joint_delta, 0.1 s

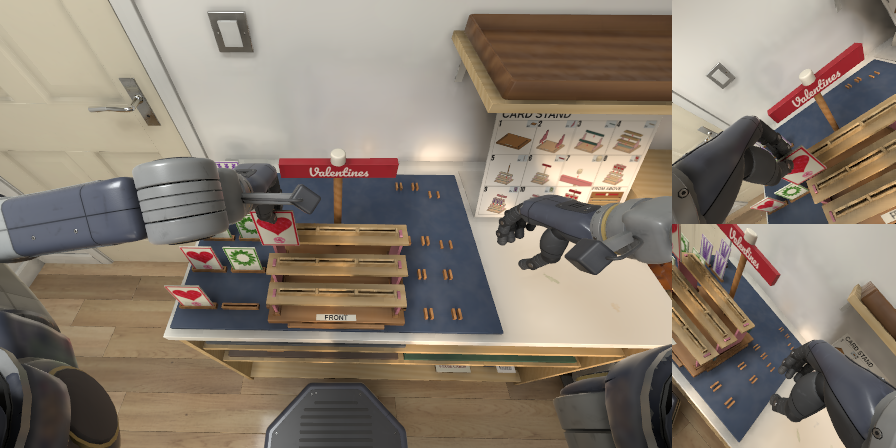R joints 91 56 -58 133 75 -98 8, 340 -291 280, -1 0 -100, 96 29 -1, 32, tips 15 23 124, 21 70 126, 4 70 125, -12 71 122, -27 73 109. L joints 43 85 -77 133 52 -96 81, 404 107 294, 11 -4 -99, -99 3 -11, 0, tips 15 -40 124, 23 -52 126, 6 -52 125, -10 -42 56, -22 -42 51. Torso joints 631. Base. Head 0 54. Camera 106 0 682, 58 0 -81, 0 -100 0

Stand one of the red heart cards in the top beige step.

R507502492501501507499501t500501500m500500500l500500500 L366551509452524456580500t502482492i498511496m499509495r500501501l500500500 T501 B500500500
